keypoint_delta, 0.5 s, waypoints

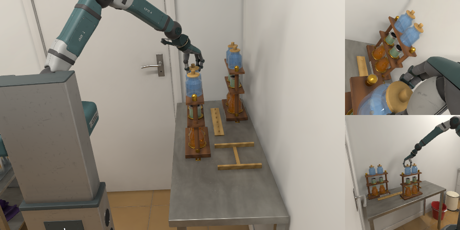R 58 473 1454, 0 100 1, 79 0 62, 45, tips 15 15 124, 25 76 126, 7 75 126. Base. Camera 847, -4 43 90, 100 9 0

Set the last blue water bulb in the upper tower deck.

R498469500481500484519500514t500489500i500512500m500514500
